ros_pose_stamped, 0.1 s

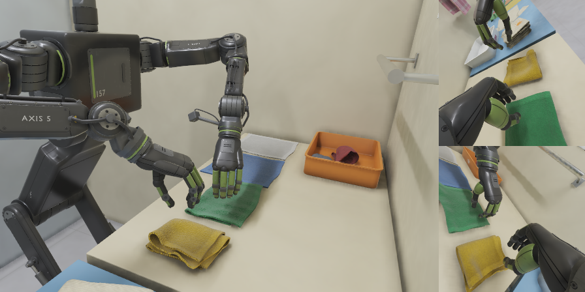R 444 -200 958, 15 10 -98, 81 56 18, 24, tips 15 27 124, 21 66 125, 4 67 125, -12 67 122, -27 69 110. L 457 -16 902, -2 5 -100, -33 94 6, 30, tips 15 -24 124, 21 -69 126, 4 -69 125, -12 -69 122, -27 -72 109. Base. Camera 739 -710 1293, -36 87 -34, 91 40 5
right_pose: {position: {x: 0.4439, y: -0.1997, z: 0.9581}, orientation: {x: 0.460, y: 0.883, z: 0.077, w: 0.044}}
right_gripper: {position: 0.0243}
right_thumb: {thumb_x: 0.0149, thumb_y: 0.0273, thumb_z: 0.1243}
right_index: {index_x: 0.0210, index_y: 0.0663, index_z: 0.1253}
right_middle: {middle_x: 0.0037, middle_y: 0.0669, middle_z: 0.1249}
right_ring: {ring_x: -0.0124, ring_y: 0.0668, ring_z: 0.1216}
right_little: {little_x: -0.0275, little_y: 0.0689, little_z: 0.1095}
left_pose: {position: {x: 0.4575, y: -0.0157, z: 0.9015}, orientation: {x: 0.168, y: -0.985, z: -0.028, w: 0.007}}
left_gripper: {position: 0.0300}
left_thumb: {thumb_x: 0.0146, thumb_y: -0.0243, thumb_z: 0.1244}
left_index: {index_x: 0.0209, index_y: -0.0692, index_z: 0.1255}
left_middle: {middle_x: 0.0037, middle_y: -0.0694, middle_z: 0.1253}
left_ring: {ring_x: -0.0121, ring_y: -0.0693, ring_z: 0.1219}
left_little: {little_x: -0.0274, little_y: -0.0719, little_z: 0.1095}
base: {forward: 0.0000, left: 0.0000, turn_left: 0.000}

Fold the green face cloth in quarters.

right_pose: {position: {x: 0.4440, y: -0.1999, z: 0.9579}, orientation: {x: 0.460, y: 0.883, z: 0.077, w: 0.044}}
right_thumb: {thumb_x: 0.0148, thumb_y: 0.0274, thumb_z: 0.1243}
right_ring: {ring_x: -0.0124, ring_y: 0.0669, ring_z: 0.1216}
right_little: {little_x: -0.0274, little_y: 0.0690, little_z: 0.1095}
left_pose: {position: {x: 0.4675, y: -0.0168, z: 0.8995}, orientation: {x: 0.236, y: -0.971, z: -0.028, w: 0.009}}
left_gripper: {position: 0.0301}
left_thumb: {thumb_x: 0.0148, thumb_y: -0.0248, thumb_z: 0.1245}
left_index: {index_x: 0.0208, index_y: -0.0692, index_z: 0.1255}
left_middle: {middle_x: 0.0037, middle_y: -0.0695, middle_z: 0.1252}
left_little: {little_x: -0.0273, little_y: -0.0713, little_z: 0.1094}
base: {forward: -0.0001, left: -0.0001, turn_left: 0.000}
